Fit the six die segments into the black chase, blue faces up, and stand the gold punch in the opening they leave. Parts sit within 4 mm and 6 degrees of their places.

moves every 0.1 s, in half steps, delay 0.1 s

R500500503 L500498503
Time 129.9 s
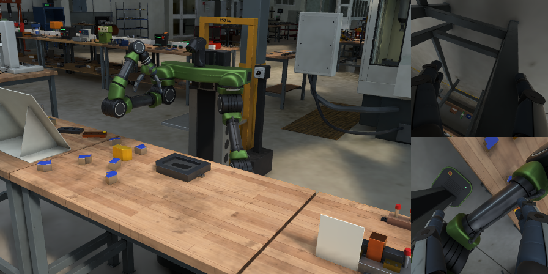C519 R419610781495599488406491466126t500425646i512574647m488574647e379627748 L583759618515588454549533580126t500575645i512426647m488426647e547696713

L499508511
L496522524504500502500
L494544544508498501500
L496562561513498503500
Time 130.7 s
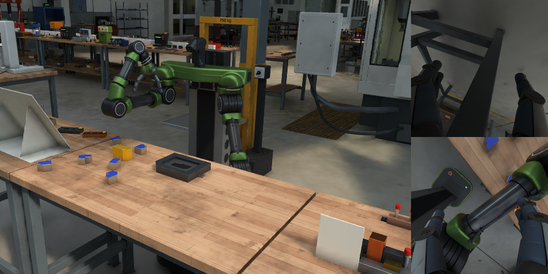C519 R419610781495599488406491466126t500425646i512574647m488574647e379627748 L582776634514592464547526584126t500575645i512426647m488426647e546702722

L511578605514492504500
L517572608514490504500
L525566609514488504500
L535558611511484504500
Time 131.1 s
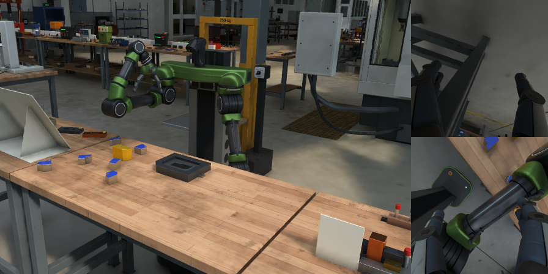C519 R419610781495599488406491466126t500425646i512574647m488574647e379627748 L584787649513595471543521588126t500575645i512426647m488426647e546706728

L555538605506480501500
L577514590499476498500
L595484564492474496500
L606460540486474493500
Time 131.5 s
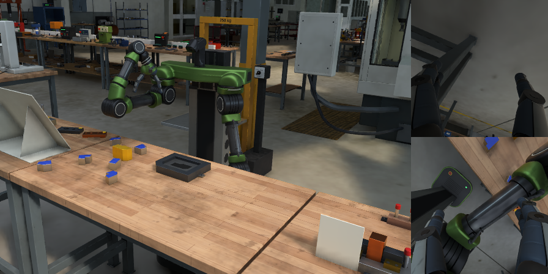C519 R419610781495599488406491466126t500425646i512574647m488574647e379627748 L593793665515596475533519592126t500575645i512426647m488426647e547710738

L609442519482476491500
L609430503481478490500
L606420493481480487500
L602416488481482487500
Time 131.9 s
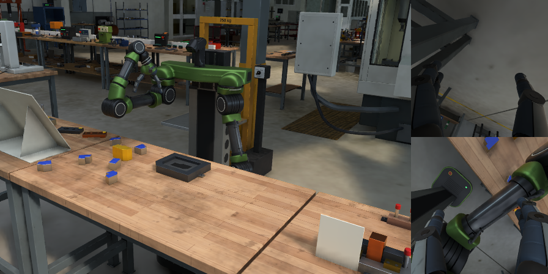C519 R419610781495599488406491466126t500425646i512574647m488574647e379627748 L611784668523592468521527594126t500575645i512426647m488426647e551711742

L598412489481484487500
L596410491481484487500
L593406490481486487500
L592406492483486486500
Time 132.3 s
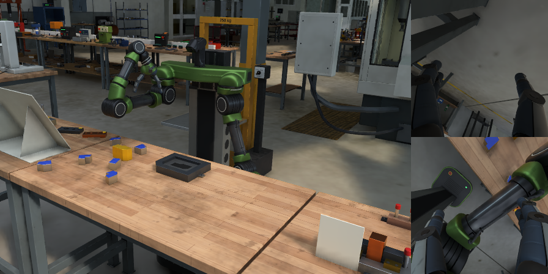C519 R419610781495599488406491466126t500425646i512574647m488574647e379627748 L627770666532586462515535592126t500575645i512426647m488426647e555710741

L586408494483486486500
L577414496484488487500
L564424499485490489500
L552436501490492490500
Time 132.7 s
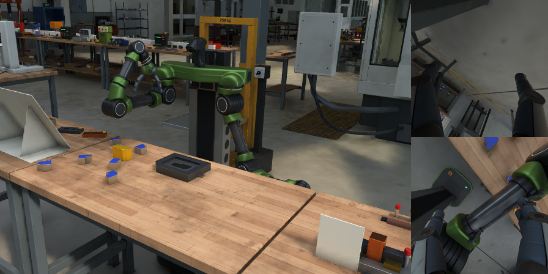C519 R419610781495599488406491466126t500425646i512574647m488574647e379627748 L641756664541580457511543590126t500575645i512426647m488426647e560708739

L535456502
L520474502496498495500
hold
hold
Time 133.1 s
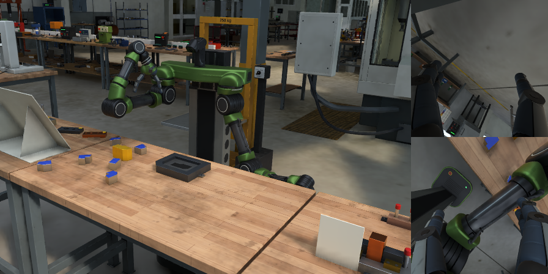C519 R419610781495599488406491466126t500425646i512574647m488574647e379627748 L647749664545577455510546588126t500575645i512426647m488426647e563706738

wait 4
L498496504
hold
hold
hold
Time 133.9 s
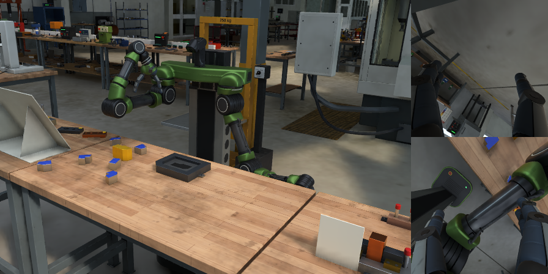C519 R419610781495599488406491466126t500425646i512574647m488574647e379627748 L647748664546576455511546588126t500575645i512426647m488426647e563706738

hold
R498498504 L500496500
R498492504e500494500 L500492500e500492497
R498486504e500488500 L500484500e500484497
R500476503e500480500 L498474501e500476500
R500468503e502472499 L500466503e500468500
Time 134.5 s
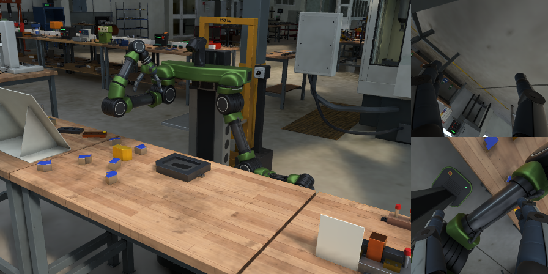C519 R419608781495599488406491466126t500425646i512574647m488574647e379625748 L647747664546577455510546588126t500575645i512426647m488426647e563705738

R500460503e502462499 L500458503e500460500
R500452503e500454500 L500450503e500452500
R498444504e500446500 L500442503e502446499
R498436504e500440500 L498434501e500444497
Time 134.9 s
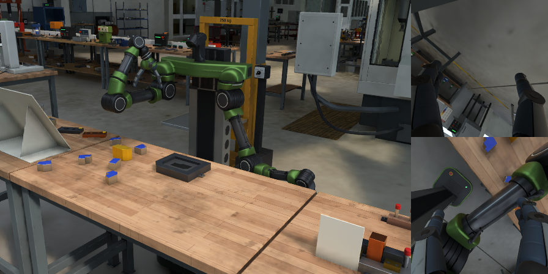C519 R419602781495599488406491466126t500425646i512574647m488574647e379620748 L647741664546576455511546588126t500575645i512426647m488426647e563700738

R498434504e500438500 L498432501e500444497
R500438503e502440499 L498434501e500444497
R500442503e502444499 L500440503e502444499
R500442503e502444499 L501440502e502444499
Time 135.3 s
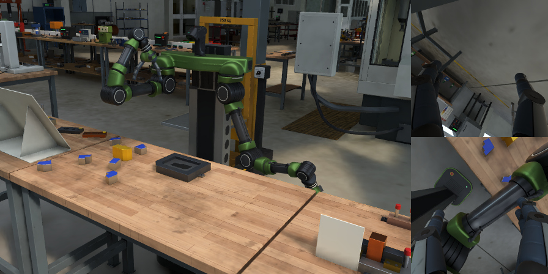C519 R419592781495599488406491466126t500425646i512574647m488574647e379610748 L647730664546577455510546588126t500575645i512426647m488426647e563691738

R498446504e500448500 L501444502e502444499
R498446504e500448500 L500444503e502444499
R498446504e500448500 L498442501e500444500
R500442503e502444499 L498440501e499444498
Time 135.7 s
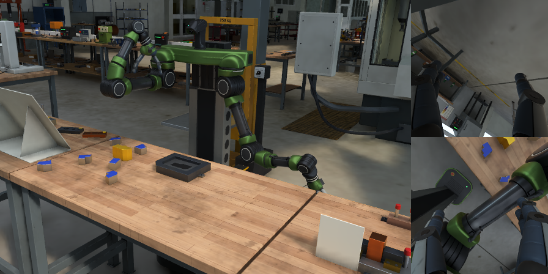C519 R419581781495599488406491466126t500425646i512574647m488574647e379598748 L647720664546577455510546588126t500575645i512426647m488426647e563680738

R500444503e502446499 L498442501e500444497
R500446503e502448499 L500444503e500444500
R498444504e500446500 L500442503e500444500
R498444504e500446500 L500442503e500444500
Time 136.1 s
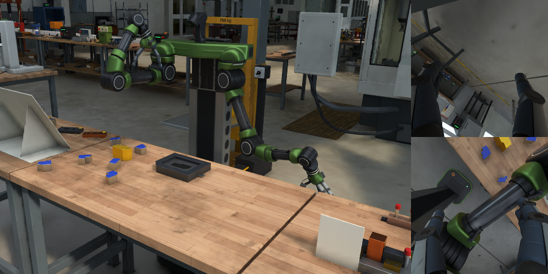C519 R419574781495599488406491466126t500425646i512574647m488574647e379592748 L647712664546577455511546588126t500575645i512426647m488426647e563673738

R498444504e500446500 L500442503e502444499
R498446504e502448499 L500444503e500444497
R500444503e502446499 L500442503e500444497
R500444503e502446499 L498442501e500444497
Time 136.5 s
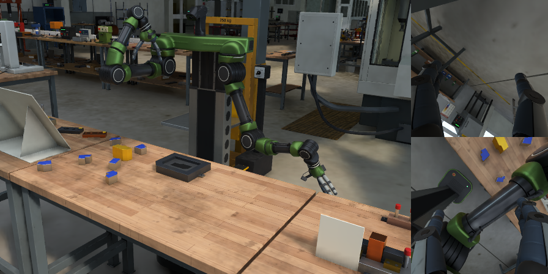C519 R419565781495599488406491466126t500425646i512574647m488574647e379583748 L647703664546577455510546588126t500575645i512426647m488426647e563664738

R500444503e500446500 L498442501e500444497
R498446504e500448500 L498442501e500444497
R498446504e500448500 L500444503e502444499
R499446506e500448500 L500444503e500444500
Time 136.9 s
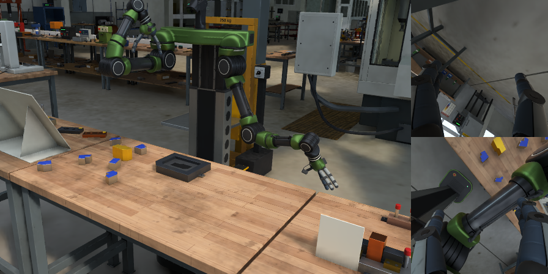C519 R419556781495599488406491466126t500425646i512574647m488574647e379574748 L647694664546577455510546588126t500575645i512426647m488426647e563655738

R499444506e500446500 L500442503e502444499
R498444504e502446499 L500442503e502444499
R498446504e502448499 L500444503e500444497
R498444504e502448499 L500442503e500444497
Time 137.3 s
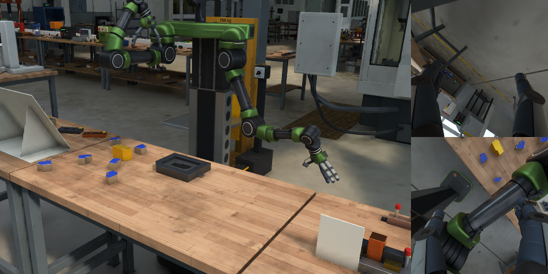C519 R419547781495599488406491466126t500425646i512574647m488574647e379565748 L647685664546577455510546588126t500575645i512426647m488426647e563646738

R500442503e502446499 L498442501e500444497
R500444503e502448499 L498442501e499444498
R500444503e502448499 L498442501e499444498
R498446504e500448500 L500444503e500444500
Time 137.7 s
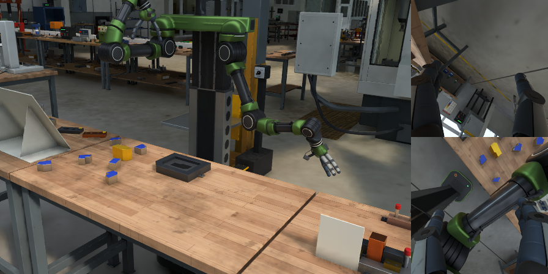C519 R419538781495599488406491466126t500425646i512574647m488574647e379556748 L647677664546577455510546588126t500575645i512426647m488426647e563637738

R498444504e500446500 L500442503e500444500
R498444504e500448500 L500442503e500444500
R499444506e500446500 L500442503e500444500
R499446506e502448499 L500444503e500444500
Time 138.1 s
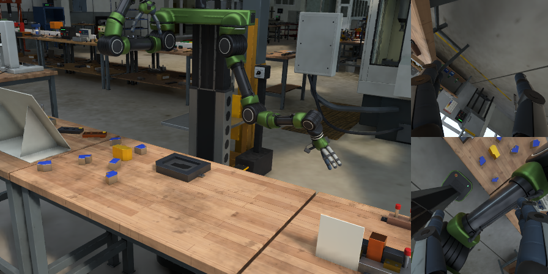C519 R419529781495599488406491466126t500425646i512574647m488574647e379547748 L647668664546577455511546588126t500575645i512426647m488426647e563628738

R499446506e502448499 L500442503e499444498
R498444504e502448499 L500442503e499444498
R498444504e502448499 L498442504e499444498
R498446504e500450500 L498444504e499444498
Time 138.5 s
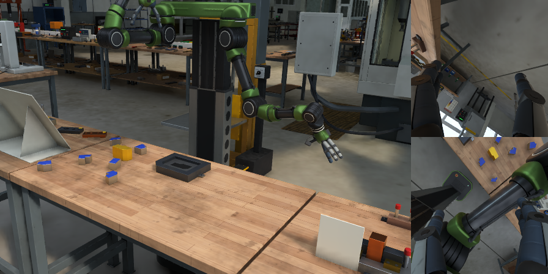C519 R419520781495599488406491466126t500425646i512574647m488574647e379538748 L647659664546577455511546588126t500575645i512426647m488426647e563619738

R498450504e502454499 L498450504e499444498
R498458504e502462499 L500456503e499446498
R498466504e502470499 L500464503e499456498
R498474504 L498472501e500468497
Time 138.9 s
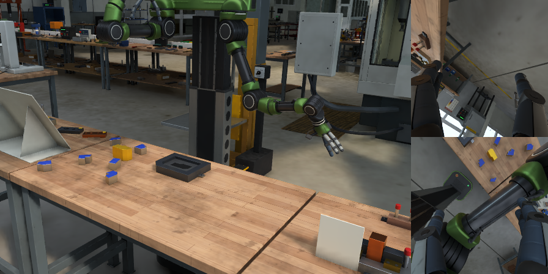C519 R419512781495599488406491466126t500425646i512574647m488574647e379530748 L647651664546576455511546588126t500575645i512426647m488426647e563610738

hold
L498488501
hold
L500494503
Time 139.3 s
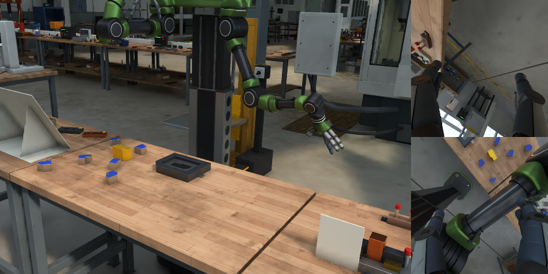C519 R419510781495599488406491466126t500425646i512574647m488574647e379527748 L647649664546577455510546588126t500575645i512426647m488426647e563607738

hold
hold
R503500495499504493500t500507500i500493500m500493500
R506506485499508486500t500512500i500488500m500488500
R507514468495514475500t500511500i500489500m500489500
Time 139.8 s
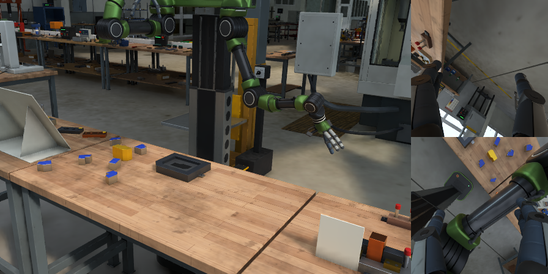C519 R420510781497599488406493467123t500429646i512570647m488570647e379527748 L647649664546577455510546588126t500575645i512426647m488426647e563607738

R507524455495518468500t500511499i500490499m500490499
R508532444492522462500t500511500i500489500m500489500
R507540437493526460500t500511500i500489500m500489500
R505548431491528458500t500512500i500488500m500488500
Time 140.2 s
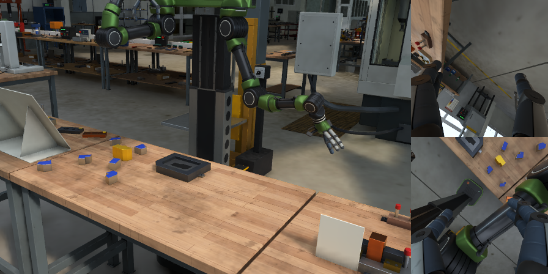C519 R422514773512598485403509476095t500443646i512556647m488556647e376538752 L647649664546577455511546588126t500575645i512426647m488426647e563607738

R503554428491530458500t500507500i500496500m500496500
R500558428491530458500t500507500i500495500m500495500
R497562424493532460500t500502500
R493570423494534461500t500503500i500495500m500495500
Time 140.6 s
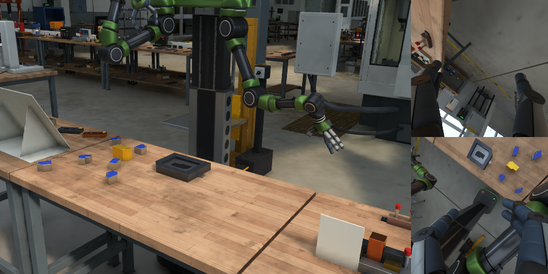C519 R423523760532592478405531491077t500453646i512548647m488548647e376558759 L647649664546577455511546588126t500575645i512426647m488426647e563607738

R491576420494536464500t500506500
R490584415495538465500t500518498i500487499m500487499
R488592414496540470500t500504500i500497500m500497500
R486602413498542476500t500496500i500501500m500501500
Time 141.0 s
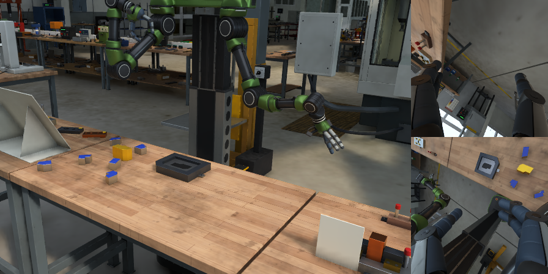C519 R422537744546582466415551511056t500465645i512538646m488538646e387585772 L647648664546577455511546588126t500575645i512426647m488426647e563607738

R485610416499542480500
R486616421501542489500
R487622425503540495500
R488626435504538502500
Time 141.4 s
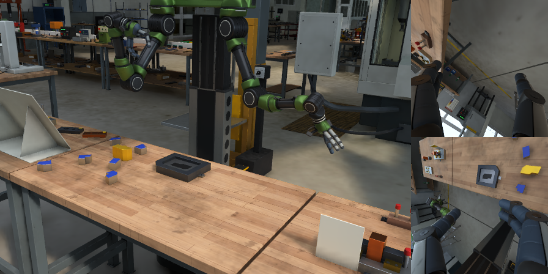C519 R419555730544579457425559530069t500456646i512543647m488543647e401602784 L647648664546577455510546588126t500575645i512426647m488426647e563607738

R488632442506534508500
R489636452509530514500
R491638458511526517500
R493640467515520521500
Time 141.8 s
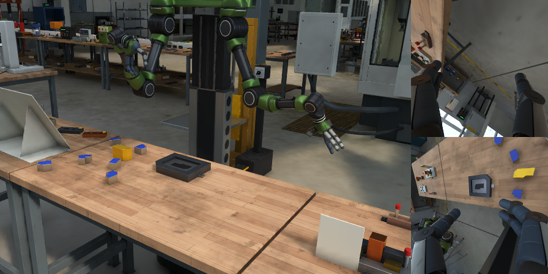C519 R418574722534582453428554544069t500456646i512543647m488543647e412609792 L647648664546577455510546588126t500575645i512426647m488426647e563607738

R494640474518516524500
R495642481520512525500
R495642488522508526500
R496644495523504525500
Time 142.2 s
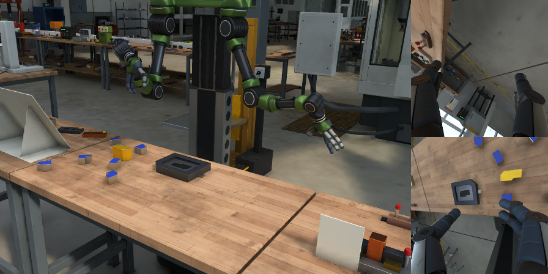C519 R417597717519590460427540555069t500456646i512543647m488543647e423614802 L647649664546577455510546588126t500575645i512426647m488426647e563607738

R497644500526502525500
R498644507528498524500
R499644511529496523500
R500642518532494520500
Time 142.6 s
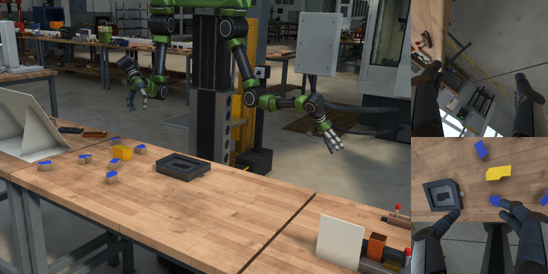C519 R416621717506596474423521560069t500456646i512543647m488543647e429616808 L647648664546577455511546588126t500575645i512426647m488426647e563607738

R502640524532492517500
R503632529531492513500
R503620529528492508500
R503596526524494504500
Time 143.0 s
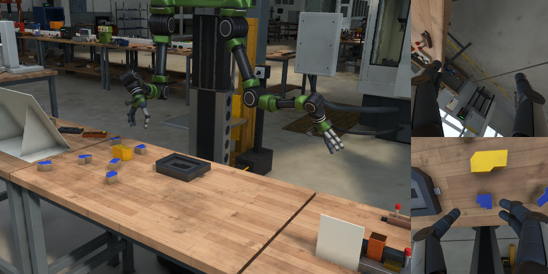C519 R416643720498600491419503559069t500456646i512543647m488543647e431617812 L647649664546577455511546588126t500575645i512426647m488426647e563607738

R502570522517498499500
R501542514
R499522508504500499500
hold
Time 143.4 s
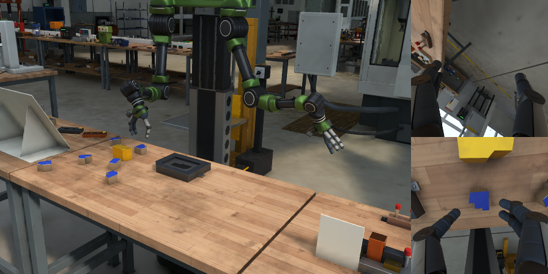C519 R417655723498600501418498557069t500456646i512543647m488543647e432617813 L647648664546577455511546588126t500575645i512426647m488426647e563607738

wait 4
R498498504
hold
R499498506
hold
hold
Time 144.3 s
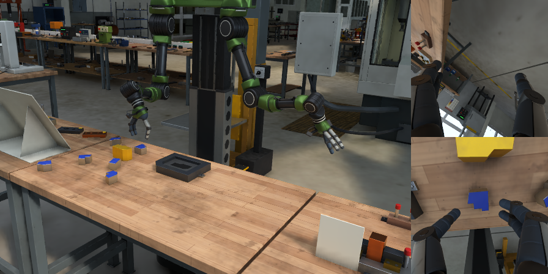C519 R416655724497600501418497557069t500456646i512543647m488543647e432617813 L647648664546577455511546588126t500575645i512426647m488426647e563607738

hold
R500516503t500503500i500497500m500497500
R500534503t500507500i500494500m500494500
R501554502502502499500t500503500i500497500m500497500
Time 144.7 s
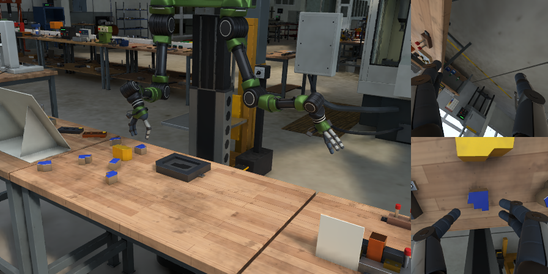C519 R417657724497600501418497557065t500458646i512541647m488541647e432617813 L647648664546577455511546588126t500575645i512426647m488426647e563607738

R501562502t500510499i500493499m500493499
R501562502t500499500i500501500m500501500
R501554502
R500546503
